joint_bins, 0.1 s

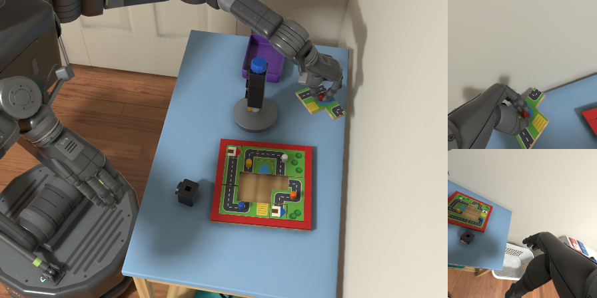R joints 124 44 -81 132 -97 96 -93, 402 -122 283, 0 0 -100, 100 0 0, 96, tips 15 -12 123, 21 106 124, 4 106 125, -13 107 122, -28 104 102. L joints 87 53 -76 72 50 -70 59, 656 446 89, 0 0 -100, -82 -58 0, 8, tips 15 -33 124, 24 -53 126, 6 -58 126, -10 -40 63, -22 -39 57. Torso joints 179. Base. Camera 868 -474 1162, -27 50 -82, 88 48 1

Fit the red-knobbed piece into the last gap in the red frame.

128 128 128 128 128 128 128 255 128 128 128 128 128 128 128 128 128 128 128 128 128 128 128 128 116 128 129 119 110 153 0 128 128 128 128 128 128 128 128 128 128 128 128 128 128 128 128 128 128 128
